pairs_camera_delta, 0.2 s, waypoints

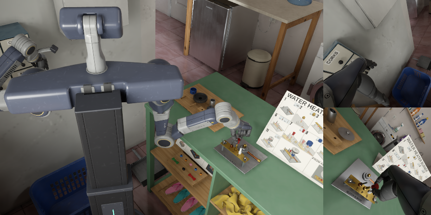R 349 147 1371, 11 85 51, 78 -39 49, 2, tips 15 35 124, 16 59 126, 6 45 62, -10 43 56, -22 42 51. L -534 -151 1369, -2 77 63, 18 63 -76, 96, tips 15 12 123, 21 -106 124, 4 -106 125, -13 -107 122, -28 -102 104. Base. Camera 1102, 2 -77 -64

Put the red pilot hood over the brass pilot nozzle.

R: position x=-1 y=+5 z=+4 rotation rx=+0.5 ry=+1.8 rz=-2.2 grip=-2 thumb thumb_x=+0 thumb_y=+8 thumb_z=-2 index index_x=+2 index_y=-8 index_z=-3 middle middle_x=+0 middle_y=+0 middle_z=+0 ring ring_x=+0 ring_y=+0 ring_z=+0 little little_x=+0 little_y=+0 little_z=+0 | L: position x=+0 y=+0 z=+0 thumb thumb_x=+0 thumb_y=+0 thumb_z=+0 little little_x=+0 little_y=-3 little_z=-2 | base forward=+0 left=+0 turn_left=+0.0
